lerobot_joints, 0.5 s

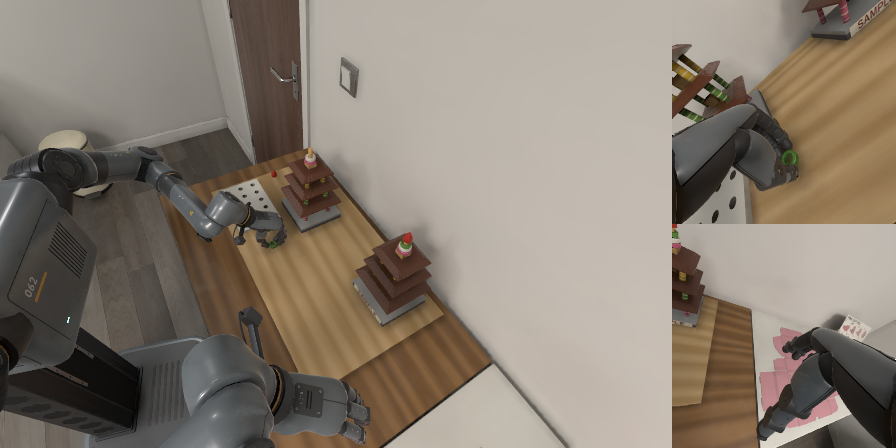R joints 63 96 -43 102 -100 76 -137, 561 -340 1095, 0 -1 -100, 96 -30 0, 96, tips 17 -13 122, 29 106 123, 6 107 125, -18 107 121. L joints 21 54 -45 124 16 -82 75, 529 191 826, 1 1 -100, -97 -23 -1, 19, tips 17 -25 124, 25 -63 124, 6 -57 125, -13 -40 66. Torso joints 604. Base. Camera 530 -440 1664, 19 61 -77, 97 -24 5
{"right_j1.pos": 62.6, "right_j2.pos": 96.4, "right_j3.pos": -43.2, "right_j4.pos": 102.0, "right_j5.pos": -99.7, "right_j6.pos": 76.0, "right_j7.pos": -137.5, "right_grip.pos": 100, "right_thumb_x.pos": 16.9, "right_thumb_y.pos": -12.7, "right_thumb_z.pos": 121.9, "right_index_x.pos": 29.1, "right_index_y.pos": 106.0, "right_index_z.pos": 123.5, "right_middle_x.pos": 5.6, "right_middle_y.pos": 107.0, "right_middle_z.pos": 124.6, "right_ring_x.pos": -18.0, "right_ring_y.pos": 106.8, "right_ring_z.pos": 121.1, "left_j1.pos": 21.3, "left_j2.pos": 54.0, "left_j3.pos": -45.5, "left_j4.pos": 124.0, "left_j5.pos": 15.6, "left_j6.pos": -81.9, "left_j7.pos": 74.7, "left_grip.pos": 20, "left_thumb_x.pos": 16.8, "left_thumb_y.pos": -24.7, "left_thumb_z.pos": 123.7, "left_index_x.pos": 25.0, "left_index_y.pos": -63.1, "left_index_z.pos": 124.3, "left_middle_x.pos": 5.6, "left_middle_y.pos": -57.5, "left_middle_z.pos": 125.1, "left_ring_x.pos": -13.1, "left_ring_y.pos": -40.3, "left_ring_z.pos": 66.3, "t1.pos": 604.1, "forward.pos": 0.0, "left.pos": 0.0, "turn_left.pos": 0.0}

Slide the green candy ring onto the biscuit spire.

{"right_j1.pos": 62.7, "right_j2.pos": 96.3, "right_j3.pos": -43.2, "right_j4.pos": 101.9, "right_j5.pos": -99.7, "right_j6.pos": 76.1, "right_j7.pos": -137.5, "right_grip.pos": 100, "right_thumb_x.pos": 16.8, "right_thumb_y.pos": -12.7, "right_thumb_z.pos": 121.9, "right_index_x.pos": 29.1, "right_index_y.pos": 105.9, "right_index_z.pos": 123.5, "right_middle_x.pos": 5.6, "right_middle_y.pos": 107.0, "right_middle_z.pos": 124.6, "right_ring_x.pos": -18.0, "right_ring_y.pos": 106.8, "right_ring_z.pos": 121.1, "left_j1.pos": 24.8, "left_j2.pos": 56.2, "left_j3.pos": -40.6, "left_j4.pos": 126.6, "left_j5.pos": 22.8, "left_j6.pos": -86.1, "left_j7.pos": 72.2, "left_grip.pos": 2, "left_thumb_x.pos": 16.8, "left_thumb_y.pos": -31.6, "left_thumb_z.pos": 122.6, "left_index_x.pos": 24.9, "left_index_y.pos": -60.7, "left_index_z.pos": 124.3, "left_middle_x.pos": 5.6, "left_middle_y.pos": -55.5, "left_middle_z.pos": 123.1, "left_ring_x.pos": -13.2, "left_ring_y.pos": -40.3, "left_ring_z.pos": 61.1, "t1.pos": 603.5, "forward.pos": 0.0, "left.pos": 0.0, "turn_left.pos": 0.0}
